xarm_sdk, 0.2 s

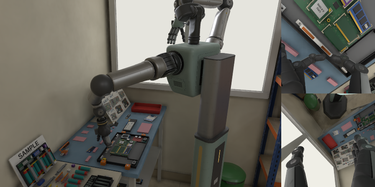R 292 -178 604, 0 0 -100, 0 100 0, 126, tips 0 -75 145, 23 74 147, 0 74 147, -23 74 147. L 319 435 32, -12 -9 -99, -96 27 9, 11, tips 0 16 129, 23 -102 129, 0 -14 131, -23 -100 131. Base. Camera -660 1139 790, 66 -67 -34, -71 -71 0
right.set_servo_cartesian([292.4, -178.3, 603.6, 179.9, 0.0, -179.9])
right.set_gripper_position(850)
right.move_thumb(0.0, -75.3, 145.1)
right.move_index(23.0, 73.7, 146.7)
right.move_middle(0.0, 73.6, 146.7)
right.move_ring(-23.0, 73.6, 146.7)
left.set_servo_cartesian([319.1, 435.1, 31.7, 175.0, -6.9, -105.3])
left.set_gripper_position(77)
left.move_thumb(0.0, 15.5, 128.6)
left.move_index(23.0, -102.3, 129.1)
left.move_middle(0.0, -13.6, 130.6)
left.move_ring(-23.0, -100.4, 131.3)
base.move(0.0, 0.0, 0.0)

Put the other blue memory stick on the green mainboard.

right.set_servo_cartesian([291.9, -178.6, 603.5, 179.9, -0.1, -179.9])
left.set_servo_cartesian([352.9, 462.6, 31.8, 176.2, -10.5, -122.2])
left.set_gripper_position(80)
left.move_thumb(0.0, 15.9, 129.1)
left.move_index(23.0, -102.7, 129.0)
left.move_middle(0.0, -13.7, 130.8)
left.move_ring(-23.0, -102.7, 128.9)
base.move(0.0, -0.1, 0.0)
